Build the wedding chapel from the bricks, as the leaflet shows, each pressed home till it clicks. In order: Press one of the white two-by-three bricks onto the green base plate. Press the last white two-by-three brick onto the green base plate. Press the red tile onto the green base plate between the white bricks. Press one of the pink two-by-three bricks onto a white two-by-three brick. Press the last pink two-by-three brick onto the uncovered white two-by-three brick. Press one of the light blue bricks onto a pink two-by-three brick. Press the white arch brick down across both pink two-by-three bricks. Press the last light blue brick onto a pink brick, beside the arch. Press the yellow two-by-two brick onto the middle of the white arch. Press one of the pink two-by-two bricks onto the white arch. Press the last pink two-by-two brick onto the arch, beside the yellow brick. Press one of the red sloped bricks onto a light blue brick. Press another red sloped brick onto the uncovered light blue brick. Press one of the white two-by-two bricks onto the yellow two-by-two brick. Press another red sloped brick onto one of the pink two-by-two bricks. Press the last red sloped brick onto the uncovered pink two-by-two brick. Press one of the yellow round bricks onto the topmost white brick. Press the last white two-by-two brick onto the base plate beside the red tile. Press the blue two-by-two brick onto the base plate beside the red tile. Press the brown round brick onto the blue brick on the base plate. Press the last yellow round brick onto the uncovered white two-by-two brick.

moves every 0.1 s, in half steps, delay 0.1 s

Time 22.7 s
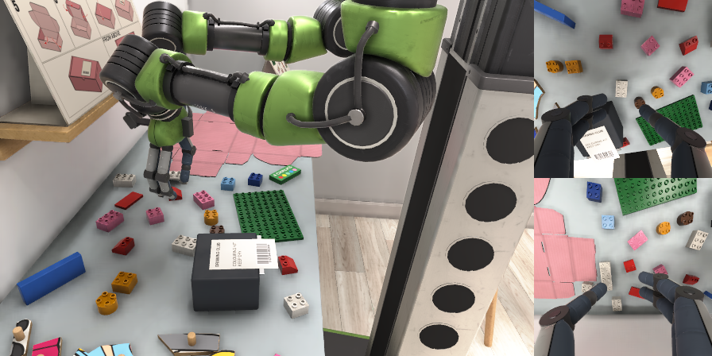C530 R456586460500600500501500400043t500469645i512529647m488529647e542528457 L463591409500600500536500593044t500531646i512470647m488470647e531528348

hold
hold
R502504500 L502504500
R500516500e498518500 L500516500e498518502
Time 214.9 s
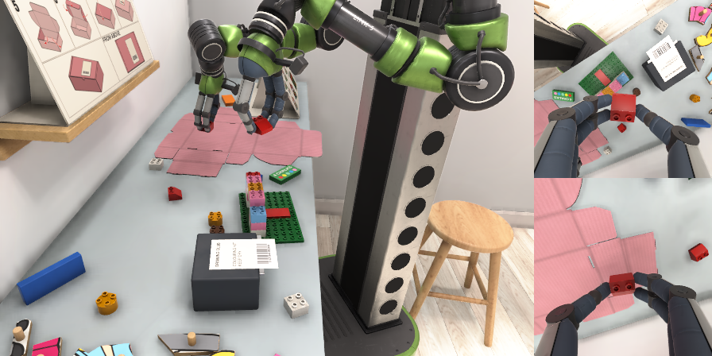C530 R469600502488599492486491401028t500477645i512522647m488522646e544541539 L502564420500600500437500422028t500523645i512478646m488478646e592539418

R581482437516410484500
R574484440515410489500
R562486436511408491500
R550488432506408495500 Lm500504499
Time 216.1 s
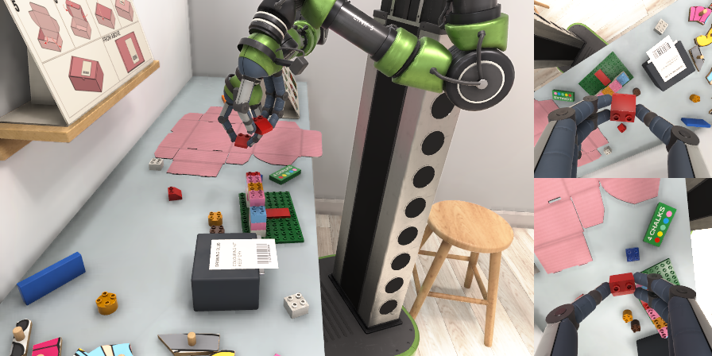C530 R493595468500600500598500483028t500477645i512522647m488522646e535541547 L502564420500600500437500422028t500523645i512478646m488478646e592539418

R532490430498412499500
R526490438498424499500
R523492450500438500500
R514494466499458502500
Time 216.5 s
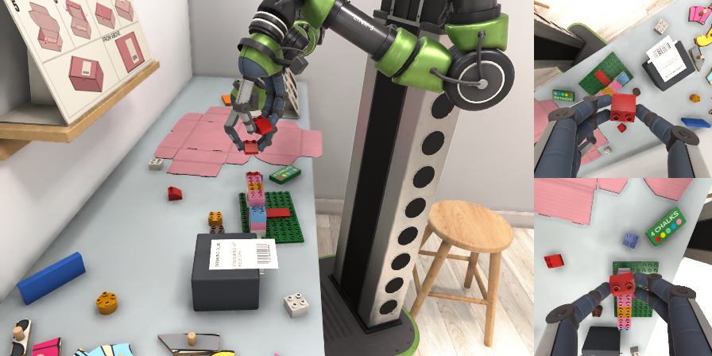C530 R498593457500600500596500530028t500477645i512522647m488522646e534541546 L502564420500600500437500422028t500523645i512478646m488478646e592539418

hold
R505498493
R503500500498496499500
hold
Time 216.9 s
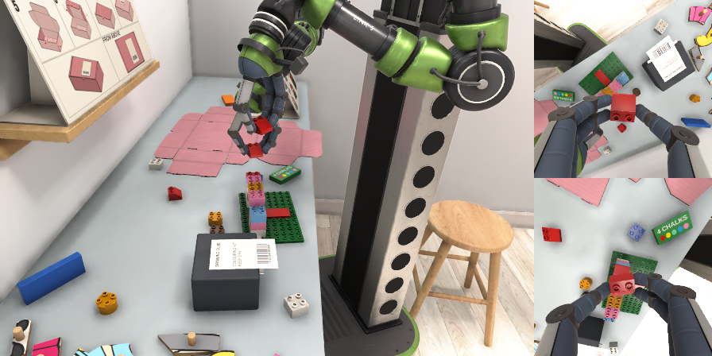C530 R499593453499600500590500543028t500477645i512522647m488522646e534542545 L502564420500600500437500422028t500523645i512478646m488478646e592539418

hold
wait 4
R500500503
hold
hold
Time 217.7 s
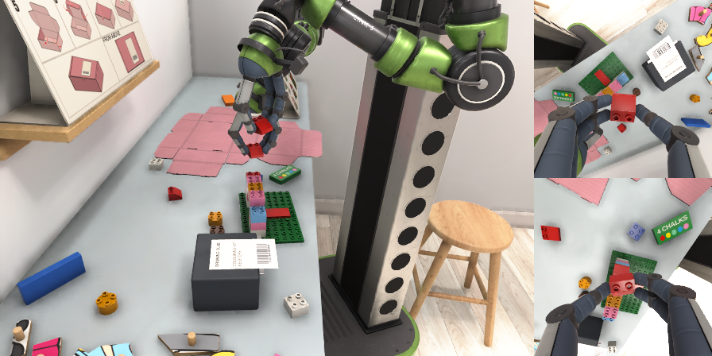C530 R500593454500600500590500543028t500477645i512522647m488522646e534541546 L502564420500600500437500422028t500523645i512478646m488478646e592539418

R500500500
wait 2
B500503497
B500511490
B499524478
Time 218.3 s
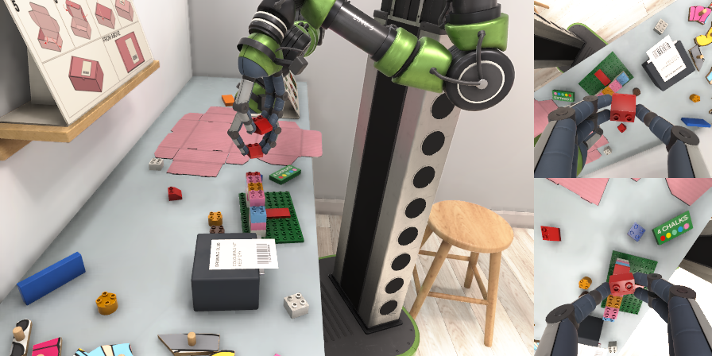C530 R499593453500600499591500542028t500477645i512522647m488522646e535541544 L501564420500600499436500423028t500523645i512478646m488478646e592539416

B499536467
B499547458
B500555451
B500560446
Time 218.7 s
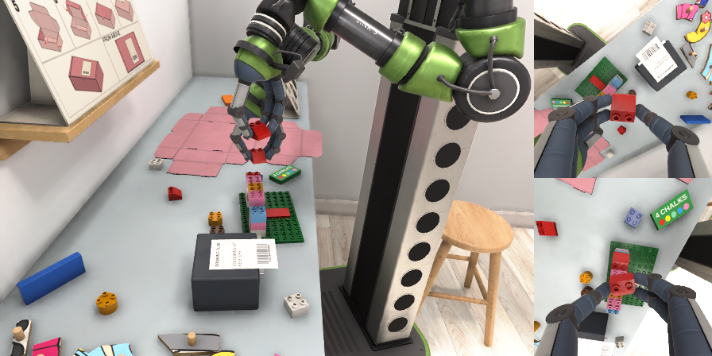C530 R503593443500600499595500531028t500477645i512522647m488522646e548542530 L501564410500600500427500431028t500523645i512478646m488478646e590539396

B501562443
B501561444
B501557447
B500551452
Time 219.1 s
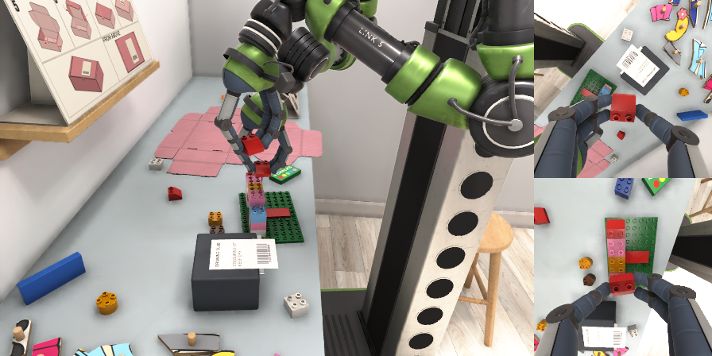C530 R504593429500600500599500516028t500477645i512522647m488522646e563541508 L497564396500600500417500444028t500523645i512478646m488478646e582539369

B499543460
B499532470
B500520482
hold
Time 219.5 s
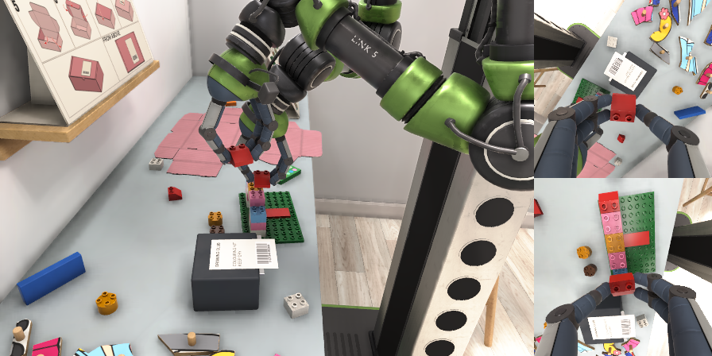C530 R504593421500600500600500506028t500477645i512522647m488522646e570541494 L494564389500600500412500452028t500523645i512478646m488478646e576539354

hold
hold
hold
hold
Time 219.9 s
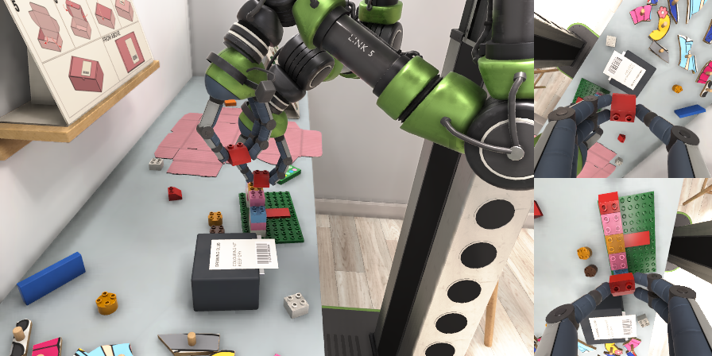C530 R504593423500600499600500506028t500477645i512522647m488522646e570541494 L493564391500600500412500452028t500523645i512478646m488478646e576539354

hold
hold
hold
hold
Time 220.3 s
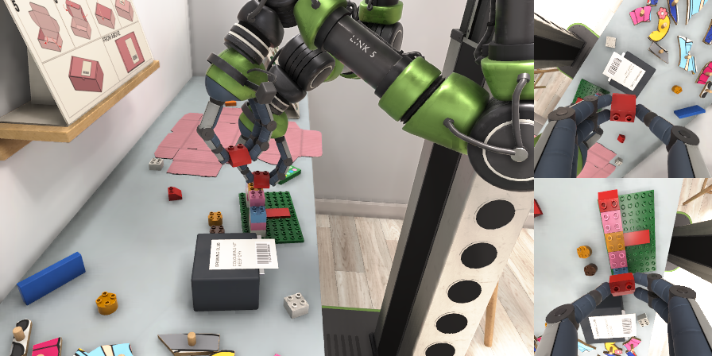C530 R504593421500600500600500506028t500477645i512522647m488522646e570541494 L493564390500600500412500452028t500523645i512478646m488478646e576539354

R502500502
R500506498500498500500
R499512494500494500500
R498518489500492500500
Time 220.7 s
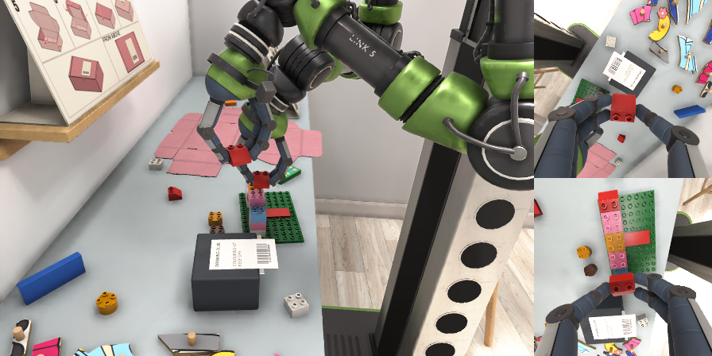C530 R504594421500600500600500507028t500477645i512522647m488522646e570542494 L493564390500600500412500452028t500523645i512478646m488478646e576539354

R496520491500492500500
R497522493
R498522498
R502520498
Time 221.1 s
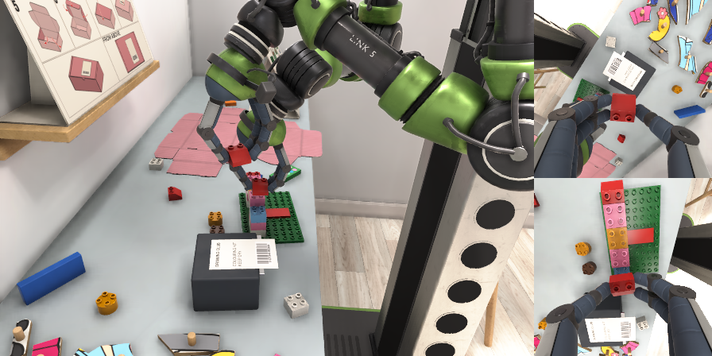C530 R503597420500600500599500511028t500477645i512522647m488522646e570542493 L493564390500600500412500452028t500523645i512478646m488478646e576539354

R502516500
R502512500
R500508500
hold
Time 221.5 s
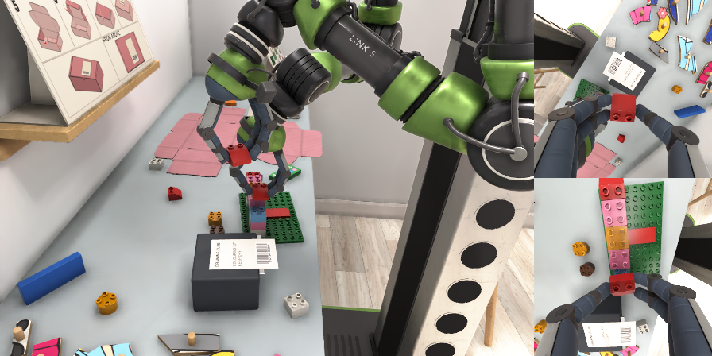C530 R503600420500600500599500511028t500477645i512522647m488522646e570542493 L493564390500600500412500452028t500523645i512478646m488478646e576539354

hold
hold
R502500500
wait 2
R500506500495502495500
R496516499491506488500
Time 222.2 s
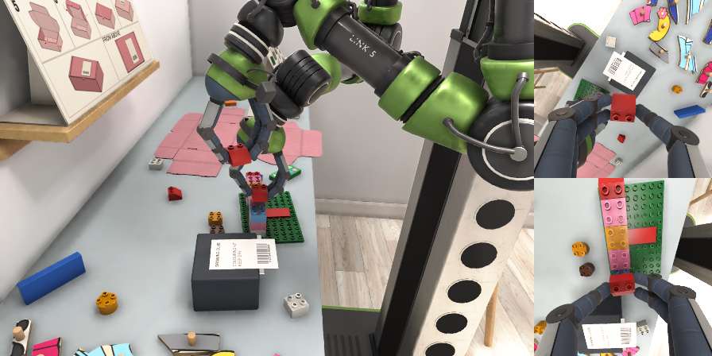C530 R503600420501600499599500511028t500477645i512522647m488522646e570542493 L493564390500600500412500452028t500523645i512478646m488478646e576539354

R496526501491506488500
R497532503492504490500
R499530504
R502526502
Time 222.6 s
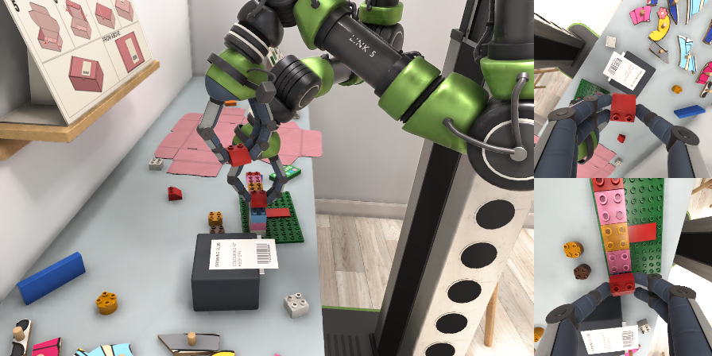C530 R502605420507600495599494508028t500477645i512522647m488522646e570542492 L493564390500600500412500452028t500523645i512478646m488478646e576539354

R502520502
R502516500
R500510500
hold
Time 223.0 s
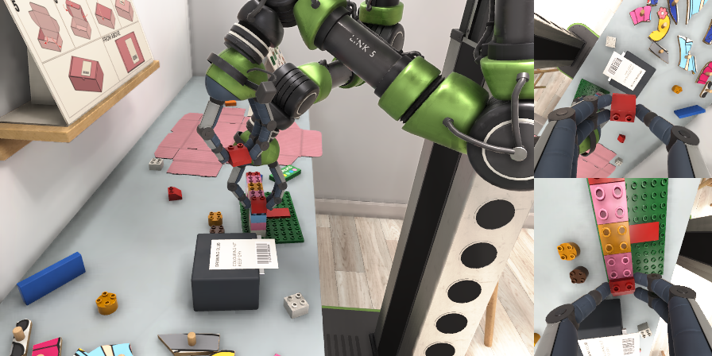C530 R502608420507600494599494508028t500477645i512522647m488522646e570542492 L493564390500600500412500452028t500523645i512478646m488478646e576539354

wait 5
Rt500511497i500491497m500491497
Rt500520492i500483494m500483494
Rt500528487i500477491m500477491
hold
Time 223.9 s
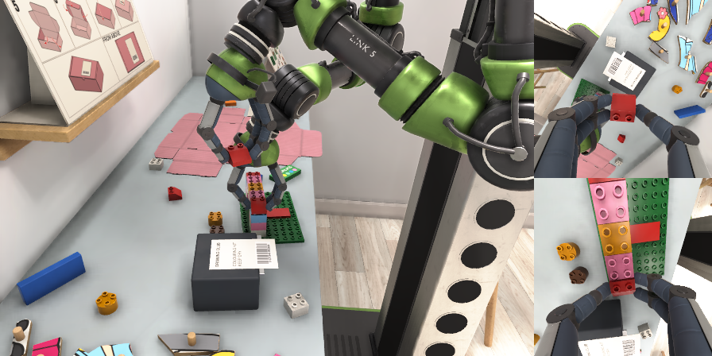C530 R502608420507600494599494508026t500478644i512521646m488521646e570542491 L493564390500600500412500452028t500523645i512478646m488478646e576539354

R502504500t500526488
R502510500500500498500i500477491
R502518502501500496500t500525489
R502524502501500494500
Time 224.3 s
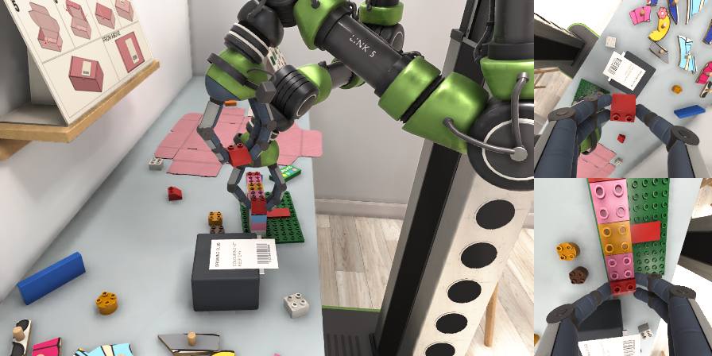C530 R502608420507600494599493508025t500479644i512521646m488521646e570542491 L493564390500600500412500452028t500523645i512478646m488478646e576539354

R502526502501500494500
R502530500501500494500
R502528500501500494500t500526488m500478492
R502520500
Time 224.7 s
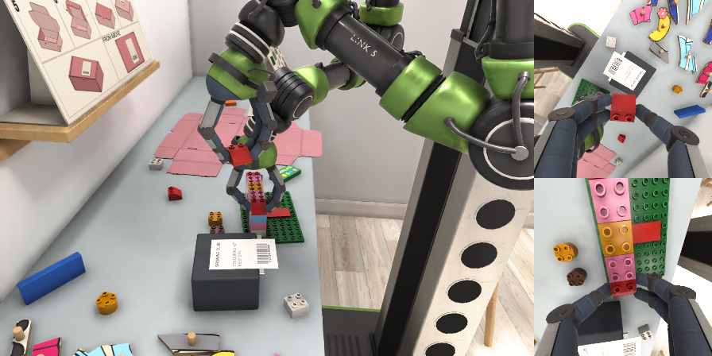C530 R502609420510599494599491508025t500480643i512521646m488522645e569542490 L494564390500600500412500452028t500523645i512478646m488478646e576539354

R504512501
R504504501
R504502501
R504502501
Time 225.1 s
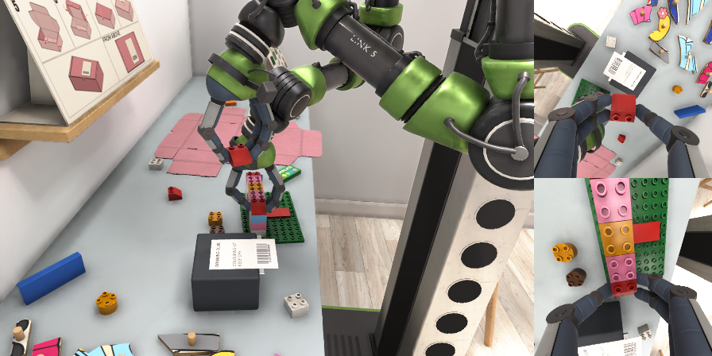C530 R502609420512599495599489508025t500480643i512522646m488522645e569542489 L494564390500600500412500452028t500523645i512478646m488478646e576539354

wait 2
Rt500519492i500482494m500483495
Rt500507498i500494499m500494499
Rt500499500i500501500m500501500
Rt500498500i500502500m500502500
Rt500497500i500503500m500503500
Rt500497500i500503500m500503500
